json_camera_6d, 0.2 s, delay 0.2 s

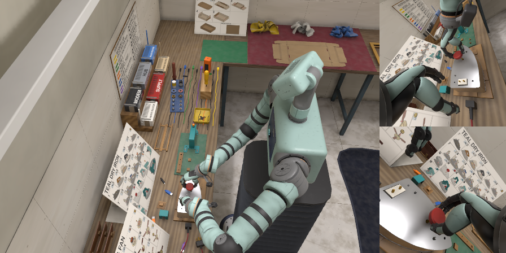R 0 289 1612, 0 67 74, -99 -8 7, 31, tips 13 16 104, 20 60 105, 6 59 105. L -6 370 1464, 1 67 74, 56 61 -56, 64, tips 13 -1 105, 20 -77 105, 5 -78 105. Base. Camera 1487, -1 -67 -74
{"right": {"position": [0.000, 0.289, 1.612], "rotation": [-0.105, 0.737, -0.668, -0.994, -0.076, 0.073], "gripper": 0.031, "thumb": [0.013, 0.016, 0.104], "index": [0.020, 0.060, 0.105], "middle": [0.006, 0.059, 0.105]}, "left": {"position": [-0.006, 0.370, 1.464], "rotation": [0.827, -0.425, 0.367, 0.562, 0.609, -0.560], "gripper": 0.064, "thumb": [0.013, -0.001, 0.105], "index": [0.020, -0.077, 0.105], "middle": [0.005, -0.078, 0.105]}, "base": [0.000, 0.000, 0.000]}

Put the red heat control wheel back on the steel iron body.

{"right": {"position": [0.005, 0.297, 1.610], "rotation": [-0.095, 0.738, -0.668, -0.995, -0.067, 0.068], "gripper": 0.016, "thumb": [0.014, 0.037, 0.099], "index": [0.019, 0.050, 0.103], "middle": [0.005, 0.050, 0.102]}, "left": {"position": [-0.006, 0.370, 1.464], "rotation": [0.827, -0.425, 0.368, 0.562, 0.609, -0.560], "gripper": 0.064, "thumb": [0.014, -0.001, 0.105], "index": [0.020, -0.077, 0.105], "middle": [0.005, -0.078, 0.105]}, "base": [0.000, 0.000, 0.000]}
